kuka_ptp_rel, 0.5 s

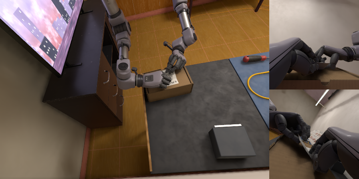R joints -4 -7 100 72 -86 -78, 368 13 100, 2 68 -74, 16 73 67, 0, tips 21 44 80, 21 49 125, 5 43 75, -11 40 66, -27 38 60. L joints -36 -8 103 136 -40 -109, 313 23 119, 68 -65 -34, -62 -27 -73, 4, tips 14 -39 123, 21 -55 125, 5 -61 123, -12 -43 56, -28 -40 51. Torso joints 555. Base. Camera 765 -69 700, -54 -13 -83, 8 98 -20

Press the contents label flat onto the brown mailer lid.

R: PTP_REL {A1 -0.07, A2 0.06, A3 0.07, A4 0.04, A5 0.00, A6 0.02}
R: SET_index({index_x 0.0, index_y -1.1, index_z -0.1})
L: PTP_REL {A1 -0.26, A2 -0.02, A3 0.47, A4 -0.22, A5 0.14, A6 0.30}
L: GRIP(22.5)
L: SET_thumb({thumb_x 1.3, thumb_y 8.6, thumb_z 1.2})
L: SET_index({index_x 0.5, index_y -3.0, index_z 0.0})
L: SET_middle({middle_x 0.0, middle_y -0.5, middle_z 2.3})
L: SET_ring({ring_x 0.2, ring_y 1.8, ring_z 7.7})
L: SET_little({little_x -0.1, little_y 1.6, little_z 7.1})
